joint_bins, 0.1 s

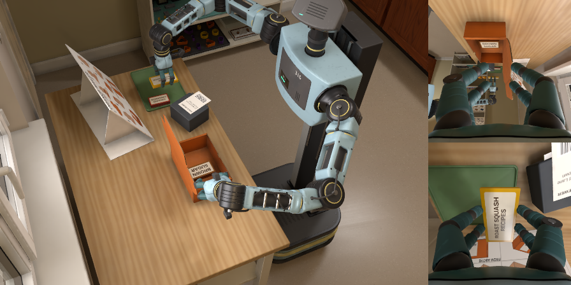R joints 100 73 -106 97 91 -83 -66, 470 -398 127, 1 -1 -100, 1 100 -1, 52, tips 18 -34 130, 19 35 131, -19 34 131, -19 -34 131. L joints 59 49 -36 78 107 -96 -155, 533 232 238, 0 -71 -70, 100 0 0, 35, tips 19 26 131, 19 -26 131, -19 -26 131, -19 26 131. Torso joints 664. Base. Camera 868 1011 1477, -26 -58 -77, -92 39 1

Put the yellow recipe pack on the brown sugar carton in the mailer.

125 117 131 135 127 129 146 86 128 128 128 128 128 128 128 128 128 128 128 128 128 128 128 128 128 128 128 81 128 128 128 128 128 128 128 128 128 128 128 128 128 128 128 128
